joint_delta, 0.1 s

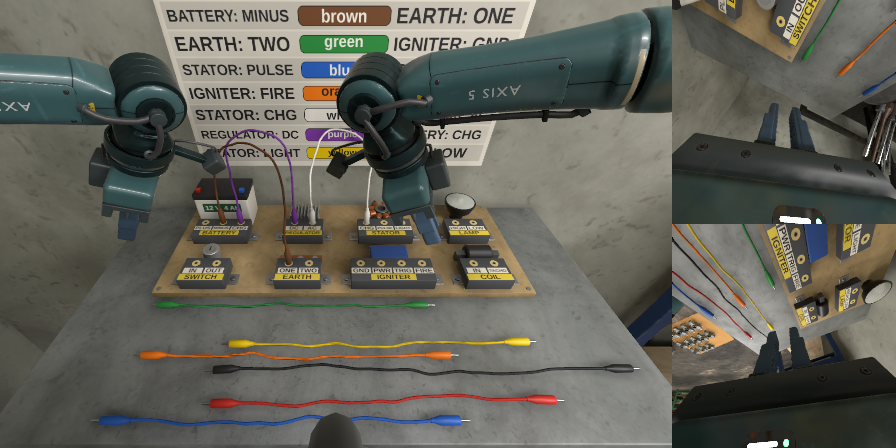R joints 114 18 -110 95 -79 102 -9, 450 -132 182, 3 -46 -89, 98 -15 11, 17. L joints 120 42 -119 105 -89 99 -21, 458 292 182, 4 48 -88, -97 -20 -16, 17. Torso joints 357. Base. Head 0 40. Camera 114 0 474, 76 0 -64, 0 -100 0

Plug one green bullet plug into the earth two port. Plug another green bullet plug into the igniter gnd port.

R457457441485467484481500 L450459451504459476488500 B500500500
